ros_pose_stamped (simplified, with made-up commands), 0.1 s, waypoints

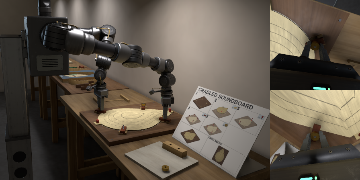R 664 -195 61, 0 0 -100, 43 90 0, 29. L 356 58 61, 1 0 -100, -10 99 0, 29. Base. Camera -91 -1453 593, 39 88 -26, 92 -40 4
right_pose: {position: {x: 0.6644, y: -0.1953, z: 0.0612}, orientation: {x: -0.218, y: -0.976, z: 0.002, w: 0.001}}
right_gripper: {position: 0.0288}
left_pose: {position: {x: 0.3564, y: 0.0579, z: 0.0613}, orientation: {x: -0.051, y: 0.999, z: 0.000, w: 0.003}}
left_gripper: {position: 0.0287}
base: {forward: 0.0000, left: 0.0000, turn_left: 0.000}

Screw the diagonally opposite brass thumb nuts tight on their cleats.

right_pose: {position: {x: 0.6642, y: -0.1951, z: 0.0599}, orientation: {x: -0.216, y: -0.976, z: 0.002, w: 0.001}}
right_gripper: {position: 0.0000}
left_pose: {position: {x: 0.3568, y: 0.0580, z: 0.0601}, orientation: {x: -0.037, y: 0.999, z: 0.000, w: 0.003}}
left_gripper: {position: 0.0000}
base: {forward: 0.0000, left: 0.0000, turn_left: 0.001}
